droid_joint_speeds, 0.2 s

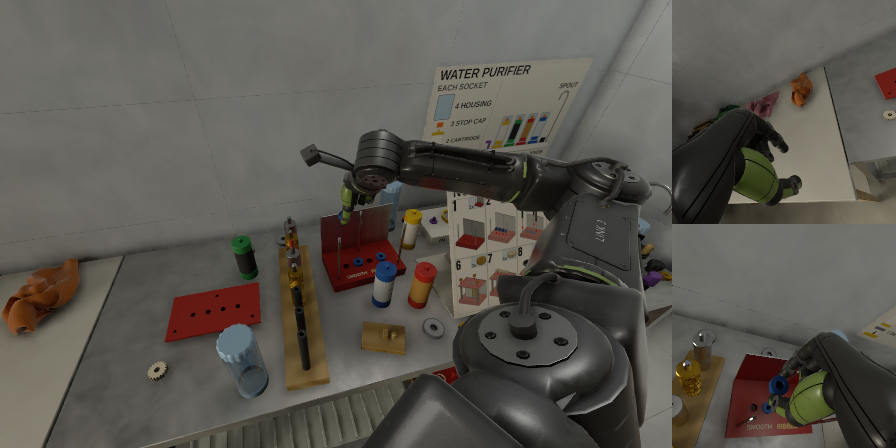R joints 59 88 -53 125 56 -83 90, 423 -422 1021, 14 12 -98, 66 -75 0, 9, tips 16 30 124, 16 64 125, 7 45 62, -10 43 56, -22 42 51. L joints 135 68 -104 119 93 -78 43, 422 257 1178, 1 0 -100, -98 17 -1, 19, tips 15 -23 125, 15 -70 125, 6 -43 75, -10 -40 66, -22 -39 59. Torso joints 430. Base. Head -44 40. Camera 82 -60 1409, 55 -54 -64, -70 -72 0

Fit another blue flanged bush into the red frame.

[-0.06, -0.03, -0.04, 0.02, -0.10, -0.03, 0.16, 1.00, 0.000, 0.000, 0.000, 0.000, 0.000, 0.000, 0.000, 0.000, 0.000, 0.000, 0.000, 0.000, 0.000, 0.000, 0.000, 0.00, 0.00, 0.00, 0.00, 0.00, 0.00, 0.00, 0.80, 0.000, 0.000, 0.000, 0.000, 0.000, 0.000, 0.000, 0.000, 0.000, 0.000, 0.000, 0.000, 0.000, 0.000, 0.000, 0.000, 0.000, 0.000, 0.00, 0.00, 0.00]
